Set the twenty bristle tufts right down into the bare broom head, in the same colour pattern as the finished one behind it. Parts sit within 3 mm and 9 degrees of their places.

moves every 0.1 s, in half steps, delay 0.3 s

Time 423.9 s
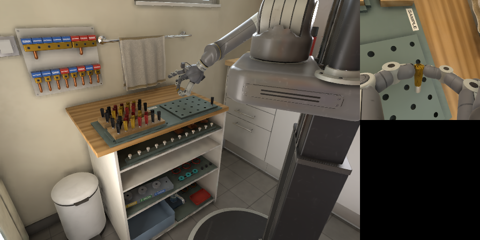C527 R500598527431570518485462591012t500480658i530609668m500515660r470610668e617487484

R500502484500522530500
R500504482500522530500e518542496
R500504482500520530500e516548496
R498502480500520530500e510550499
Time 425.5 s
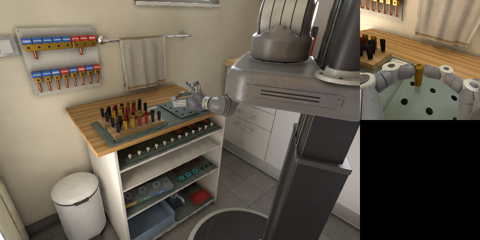C527 R497601507422506562561487578012t500480658i530609668m500515660r470610668e616525484

hold
R500500500
hold
R502500500
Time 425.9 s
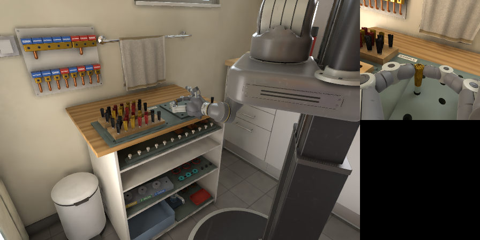C527 R497604505422506562561487578012t500480658i530609668m500515660r470610668e615528484

R504498496
R505498493
R502502498
R498504502
hold
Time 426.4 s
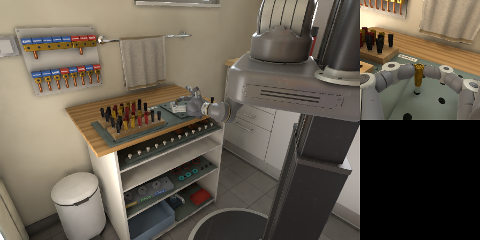C527 R497604504422506562561487578012t500480658i530609668m500515660r470610668e616528484

hold
hold
R498502502
R496504502
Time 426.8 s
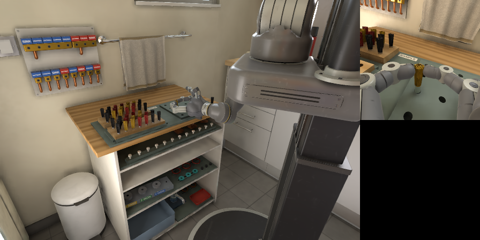C527 R497604504422506562561486578012t500480658i530609668m500515660r470610668e615529484

R496506502
R498506502
R498506502
R496504502
R496504502
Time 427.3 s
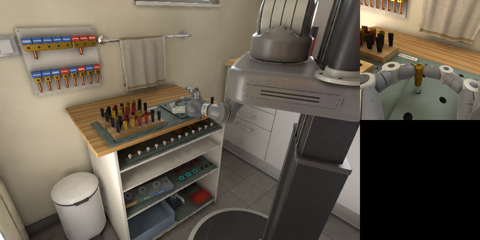C527 R496605505422506562561486578012t500480658i530609668m500515660r470610668e615529484

R496506502
R498506502
R502504500
R502502498
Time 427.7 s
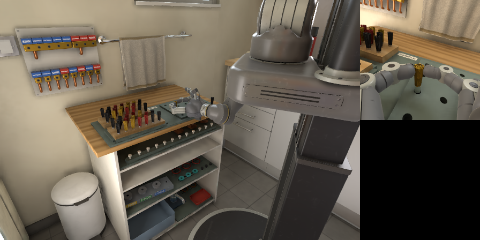C527 R496606506422506562561486578012t500480658i530609668m500515660r470610668e614530484

hold
hold
hold
R502504500
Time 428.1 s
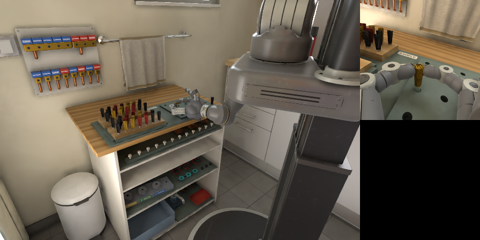C527 R496607506422506562561486578012t500480658i530609668m500515660r470610668e614531484

R504508498t500501500i500501500
Ri500501500m500499500
Rt500499500i500499500m500501500
Rt500498500m500502500
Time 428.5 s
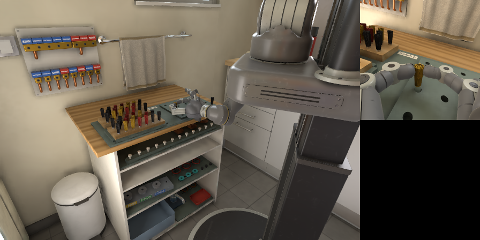C527 R496608506422506562561486578012t500480658i530609668m500515660r470610668e614531484

Rt500496500m500504500
Rt500495500m500505500
Rt500495500i500508495m500507500r500507495
Rt500497500i500510494m500506500r500511492
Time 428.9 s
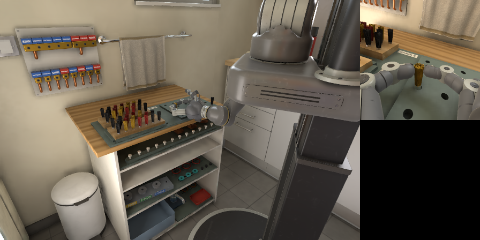C527 R496608505422506562561486578015t500478658i530609669m500516660r470610668e614531484

Ri500510493r500511492
Ri500508494r500508494
Ri500506495r500504496
Rr500502498
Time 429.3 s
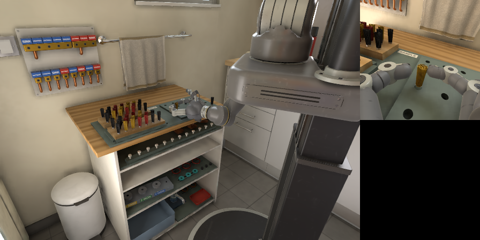C527 R496608505422506562561486578027t500474658i530618662m500524660r470620661e614531484

Rr500503497
hold
hold
R507484495
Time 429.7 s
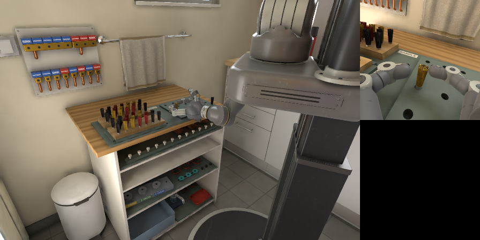C527 R496608505422506562561486578028t500473658i530625657m500525660r470622660e614531484

R511466491
R507442495
R500428500
R496436502e509446507
R496454502e491454513
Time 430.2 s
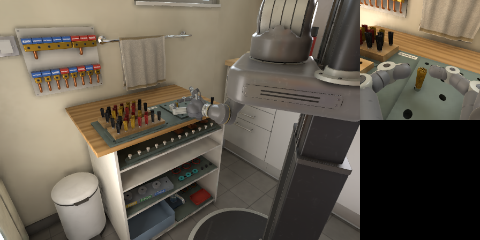C527 R498603504422506562561487578028t500473658i530624657m500525660r470622659e617526484

R496476500e489472511
R498494500
hold
hold
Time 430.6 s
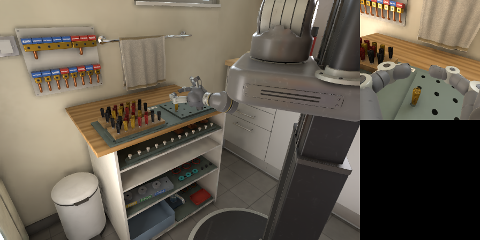C527 R497590505422506562561486578028t500473658i530624657m500525660r470622659e617516486

hold
Rt500493508m500508507
Rt500474518m500528517
Rt500450519m500550518
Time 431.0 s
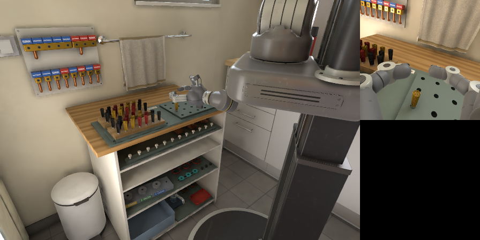C527 R497590505422506562561486578028t500473658i530624657m500525660r470622659e617516486

Rt500446510m500554509
hold
Rt500480498m500517498
Rt500490498
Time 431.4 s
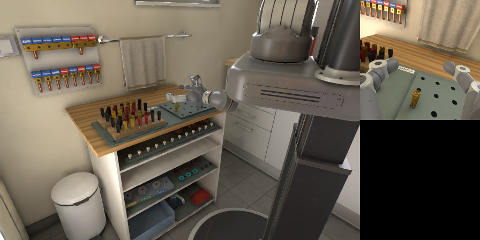C527 R497590505422506562561486578120t500430679i530624657m500573681r470622659e617516486

hold
Rt500498499
Re517514488
Re533526476
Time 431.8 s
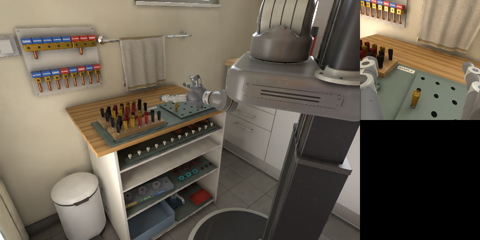C527 R497590505422506562561486578153t500408677i530624657m500590678r470622659e617516486

Re539532469
Re540530467
Rr500502498e536530467
R500496502501494492500t500509500m500491500e521490487
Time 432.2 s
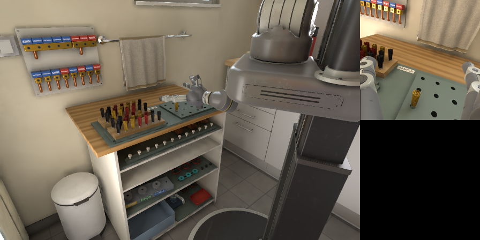C527 R497590505422506562561486578153t500408676i530624657m500590679r470622659e623521481

R500492502502484480500t500512500m500488500
R500492502501478472500t500511499m500490499r500503497
R500492502500478468500t500508499m500491499
R500488502502478468500t500507499m500490499
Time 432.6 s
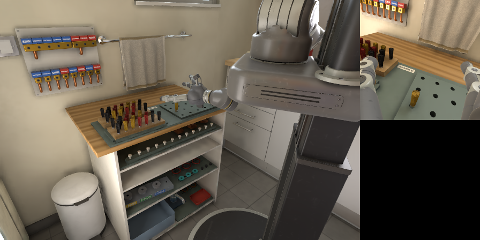C527 R497589505419511558555482581143t500416677i530624657m500581679r470621660e627517479

R500488502502478470500t500507500m500489500
R500490502500478470500t500507500m500488500
R500490502502480468500t500507500m500488500
R498490502502480468500t500507500m500488500
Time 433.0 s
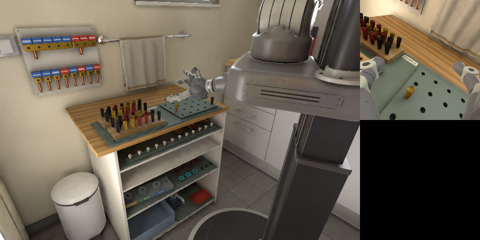C527 R497588505415530544535470589121t500425676i530624657m500569678r470621661e618491484

R498490502500478470500t500508500m500488500
R498490502500478470500t500508500m500488500
R498488504502478468500t500509500m500488500
R498486502502478468500t500510500m500488500
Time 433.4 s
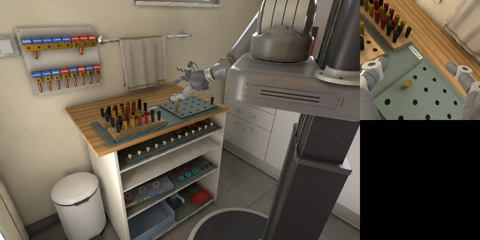C527 R497586505420552529509463592095t500434676i530624657m500552678r470621661e606468484

R496484500502478470500t500510500m500488500
R496484500502478470500t500510500m500488500
R498484502500478468500t500509500m500488500
R498484502500480468500t500511500m500488500
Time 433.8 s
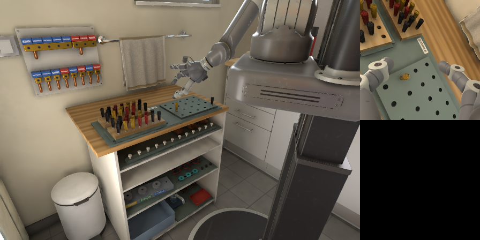C527 R497584505429568518487462591073t500443676i530624657m500539678r470621661e595452479

R500484504502480470500t500512500m500495500e530516500
R498484502502478470500t500512500m500495500e511514505
R496484500502478468500t500513500e487502506
R496484498500480468500t500513500
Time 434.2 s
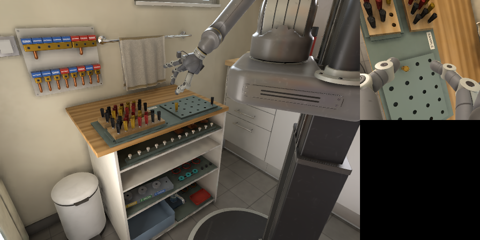C527 R497581505445583509464466587048t500455676i530624657m500526678r470621661e599451477

R496484498500480468500t500513500
R496486498502478470500t500503499i500499501m500495499r500503497
R496488500502478470500t500504500i500500499m500499500r500504496
R498490500502480468500t500503500r500503497
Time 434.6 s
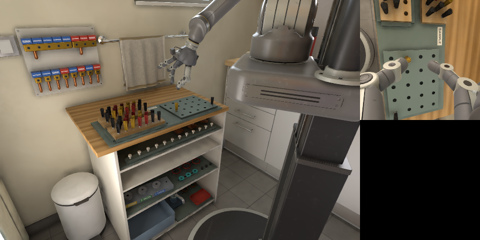C527 R497577505466594502443477579031t500470676i530624657m500524678r470621661e593450479

R496492500502480468500i500502498m500502500r500503497
R496492500501486472500i500505496
R498492500501496478500r500503497
R500492500500512486500i500502498r500506494
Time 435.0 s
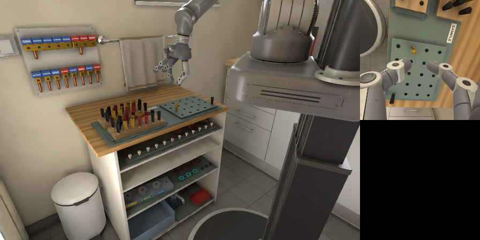C527 R496575505491600500426493567026t500474676i530621660m500523678r470619662e579446479

R502494500501528494500e483494496
R502494500502536498500
R502492500500538498500
R500492500500536500500
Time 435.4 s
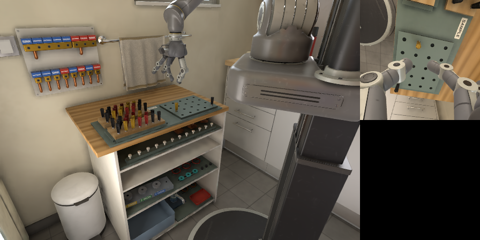C527 R497573506500600500432500573026t500474676i530624657m500523678r470619662e571445478

R500494500502536500500r500506495
R502496500502538500500
R500496500500538500500e496496496
R502500500500536500500
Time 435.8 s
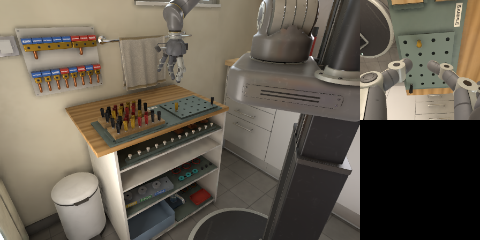C527 R497572506501600501460499592026t500474676i530624657m500523678r470621660e569442476

R502504500500536500500
R500504500500536498500
R500504500502536498500
R502506500502538500500e494498497
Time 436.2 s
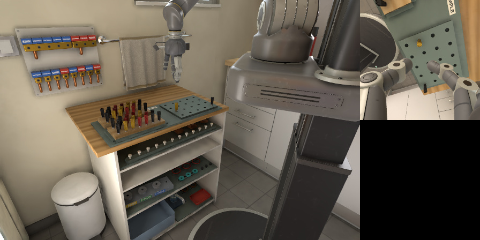C527 R497572506501600501484499599026t500474676i530624657m500523678r470625657e567441475

R502504500502538500500
R502504500500536500500
R500504500500536500500
R500506500502536500500
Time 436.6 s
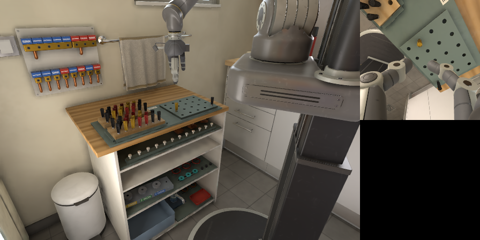C527 R498573506503600501514498599026t500474676i530624657m500523678r470625657e565440474

R502506500502536500500e492500499
R502506500500536500500
R502508500500536498500
R500510500502538498500
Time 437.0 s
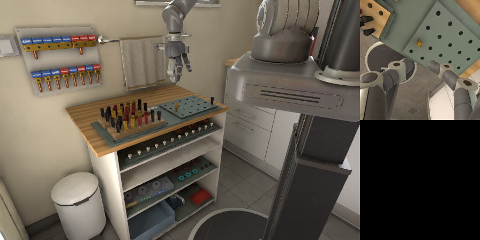C527 R498574505503600501544498590026t500474676i530624657m500523678r470625657e563439474

R498512500502538500500
R500512500500536500500e493504505
R502512500500536500500e493506505
R500514500502536500500e488504501
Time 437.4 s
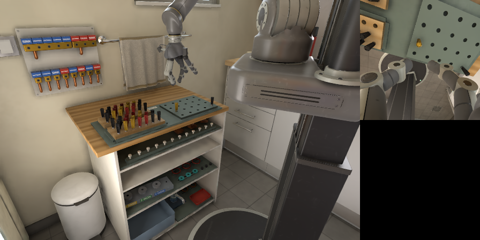C527 R498577506504600500569497573026t500474676i530624657m500523678r470625657e560439473

R498514498502536500500
R500512500500538500500
R502512502500538498500
R500514500502536498500
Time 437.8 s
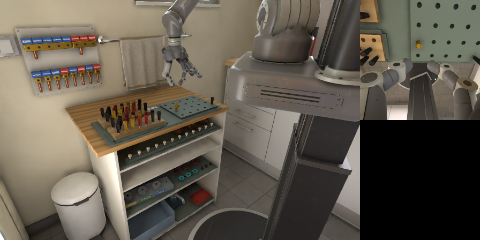C527 R498579506504600500585497553026t500474676i530624657m500523678r470625657e557440474

R500514500502536500500
R500510498502536500500e494504501
R502508500502536500500
R500506500500536500500
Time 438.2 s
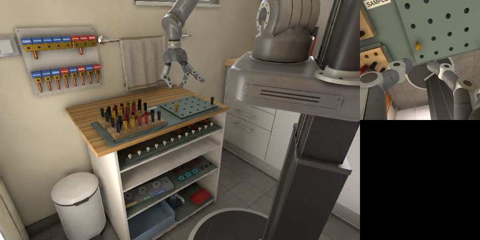C527 R498582506505600499596496526026t500474676i530624657m500523678r470625657e554441474

R498506500500536500500
R500506500502538500500
R500506500502538500500
R500506500500536498500
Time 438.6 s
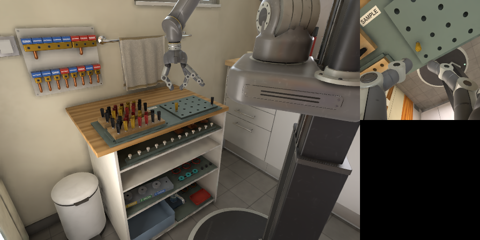C527 R498584506505600498600495498026t500474676i530624657m500523678r470625657e552442474

R500506500500536498500e492504503
R500506500502536500500e487498495
R500506500502536500500e470492483
R500506500500536500500e461492478
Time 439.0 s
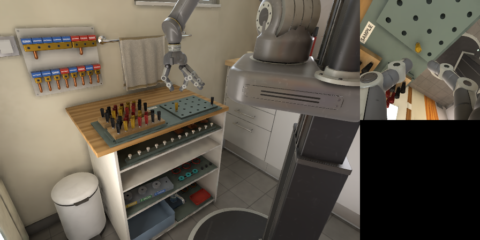C527 R498586506505600497594494465026t500474676i530624657m500523678r470625657e549442473

R500506500500538500500e459492479
R502504500502528500500
hold
R500500500
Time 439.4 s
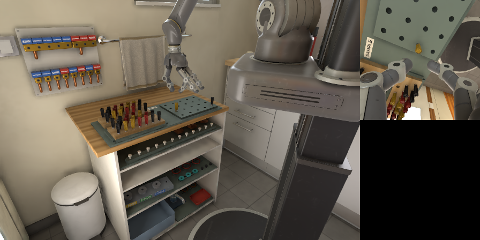C527 R498587506504600496582495442026t500474676i530624657m500523678r470625657e542440469

hold
hold
hold
R500510500e488506499
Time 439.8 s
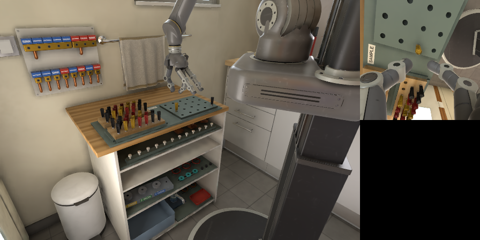C527 R498587506504600497579495439026t500474676i530624657m500523678r470625657e541440469

R500524500e480514502
R500538498e475520507
R502544500e469524508
R500538500e470522506
